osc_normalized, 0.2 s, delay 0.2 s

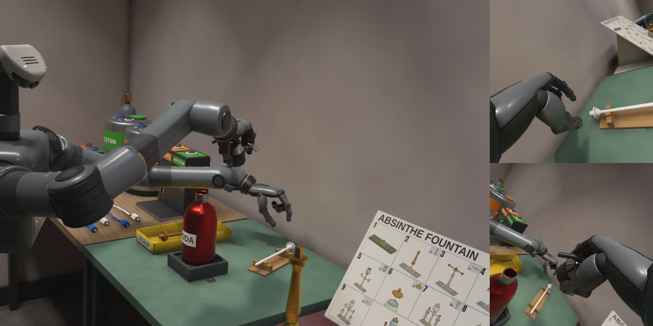R 601 -42 363, 25 43 -87, 46 74 49, 42, tips 17 17 124, 26 75 125, 6 76 125, -15 69 121. L 803 212 102, 40 -28 -87, -84 27 -47, 21, tips 17 -20 124, 26 -72 125, 6 -44 75, -13 -41 66. Base. Camera 378 -1412 681, 18 96 -24, 98 -16 7

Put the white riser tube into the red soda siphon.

[0.000, 0.000, 0.000, 0.000, 0.000, 0.000, 0.44, 0.000, 0.000, 0.000, 0.000, 0.000, 0.000, 0.000, 0.000, 0.000, 0.000, 0.000, 0.000, 0.002, 0.003, -0.002, 0.000, 0.000, 0.000, 0.55, 0.000, 0.000, 0.000, 0.000, 0.000, 0.000, 0.000, 0.000, 0.000, 0.000, 0.000, 0.000, 0.000, 0.000, 0.000]
